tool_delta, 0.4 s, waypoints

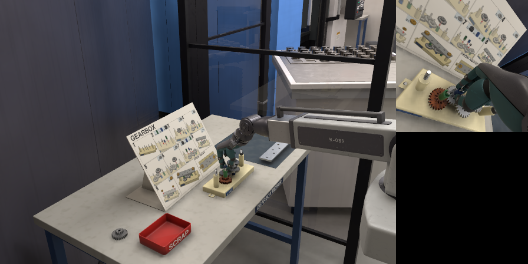R 88 705 1303, 0 100 0, -71 0 70, 10, tips 15 35 122, 24 61 122, 6 59 123, -8 30 72, -17 31 64. Base. Camera 778, -1 39 92, 100 3 0

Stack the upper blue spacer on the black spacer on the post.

R500500491500500500490t501505498i500497499m500498499r500500498l501501501
